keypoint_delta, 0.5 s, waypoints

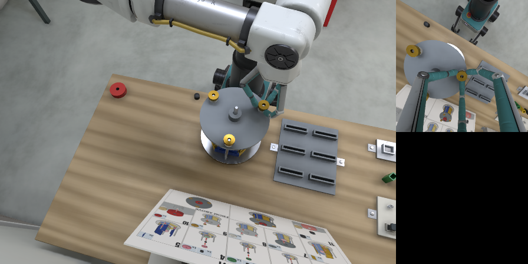R 149 588 337, 0 100 0, 96 0 -27, 24, tips 0 -18 199, 16 9 199, -15 9 199. Camera 738, -3 91 41, 100 3 0

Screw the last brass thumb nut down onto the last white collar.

R499500500504499457495499543t500497500i502500500m497501500
